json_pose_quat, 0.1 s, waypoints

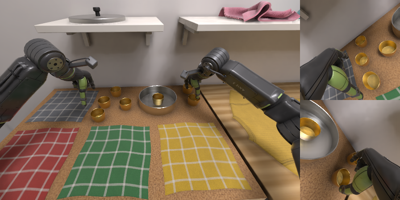R 608 -237 877, 5 -20 -98, 97 25 0, 50, tips 15 3 124, 15 91 126, 6 44 74, -10 41 66, -21 39 59. L 544 227 920, 0 0 -100, -100 0 0, 72, tips 15 12 123, 16 -105 124, 6 -43 74, -10 -40 67, -21 -39 60. Base. Head -3 38. Camera 109 -5 1223, 79 -4 -62, -5 -100 0
{"right": {"position": [0.608, -0.237, 0.877], "rotation": [0.081, 0.607, 0.788, -0.064], "gripper": 0.050, "thumb": [0.015, 0.003, 0.124], "index": [0.015, 0.091, 0.126], "middle": [0.006, 0.044, 0.074], "ring": [-0.010, 0.041, 0.066], "little": [-0.021, 0.039, 0.059]}, "left": {"position": [0.544, 0.227, 0.920], "rotation": [0.001, 0.707, -0.707, 0.000], "gripper": 0.072, "thumb": [0.015, 0.012, 0.123], "index": [0.016, -0.105, 0.124], "middle": [0.006, -0.043, 0.074], "ring": [-0.010, -0.040, 0.067], "little": [-0.021, -0.039, 0.060]}, "base": [0.000, 0.000, 0.000], "head": [-0.052, 0.663]}

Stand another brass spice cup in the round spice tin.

{"right": {"position": [0.608, -0.257, 0.871], "gripper": 0.051, "thumb": [0.015, 0.002, 0.124], "index": [0.015, 0.092, 0.126], "ring": [-0.010, 0.041, 0.067], "little": [-0.022, 0.039, 0.060]}, "left": {"index": [0.016, -0.106, 0.124], "ring": [-0.010, -0.040, 0.066], "little": [-0.021, -0.038, 0.060]}, "head": [-0.051, 0.671]}
